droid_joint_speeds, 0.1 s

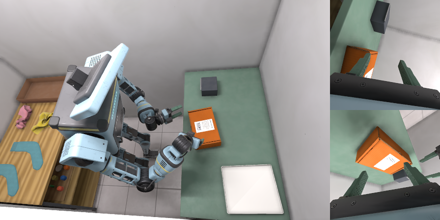R joints 52 15 -22 104 50 -101 -23, 516 -102 189, 25 49 -84, -90 44 -1, 90. L joints 27 10 -60 110 -67 -95 -16, 433 112 130, 87 47 -15, 13 7 99, 70. Torso joints 483. Base. Camera 558 -509 1229, -17 49 -85, 98 2 -19

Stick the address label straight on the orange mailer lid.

done
